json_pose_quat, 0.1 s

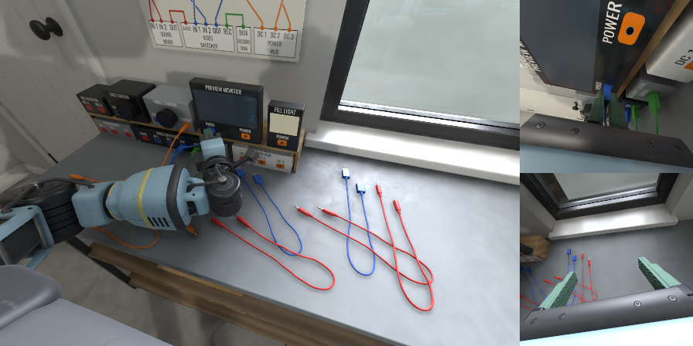R 505 -343 264, 69 11 -71, 15 -99 -1, 110. L 629 289 104, 81 58 1, 0 0 -100, 10. Base. Head 17 46. Camera 230 24 433, 67 21 -72, 29 -96 0
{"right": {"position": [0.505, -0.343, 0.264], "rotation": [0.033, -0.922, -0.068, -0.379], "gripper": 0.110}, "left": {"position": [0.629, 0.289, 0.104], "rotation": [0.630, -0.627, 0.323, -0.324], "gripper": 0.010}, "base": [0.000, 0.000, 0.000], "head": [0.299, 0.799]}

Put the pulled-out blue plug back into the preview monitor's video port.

{"left": {"gripper": 0.021}}
